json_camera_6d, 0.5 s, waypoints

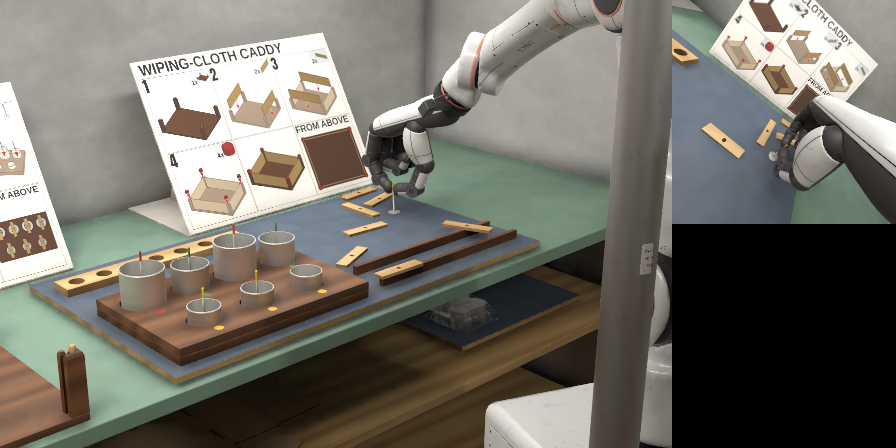R 98 -51 1823, -7 91 41, -72 -33 61, 0, tips 25 55 155, 26 78 157, 9 61 105, -14 57 94, -30 55 85. Base. Camera 1413, -1 -94 -34
{"arm": {"position": [0.098, -0.051, 1.823], "rotation": [-0.690, 0.249, -0.679, -0.720, -0.332, 0.610], "gripper": 0.000, "thumb": [0.025, 0.055, 0.155], "index": [0.026, 0.078, 0.157], "middle": [0.009, 0.061, 0.105], "ring": [-0.014, 0.057, 0.094], "little": [-0.030, 0.055, 0.085]}, "base": [0.000, 0.000, 0.000]}

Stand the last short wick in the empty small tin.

{"arm": {"position": [0.093, -0.074, 1.799], "rotation": [-0.690, 0.250, -0.679, -0.720, -0.332, 0.610], "gripper": 0.000, "thumb": [0.025, 0.060, 0.152], "index": [0.027, 0.071, 0.153], "middle": [0.009, 0.061, 0.100], "ring": [-0.014, 0.057, 0.090], "little": [-0.029, 0.055, 0.081]}, "base": [0.000, 0.000, 0.000]}
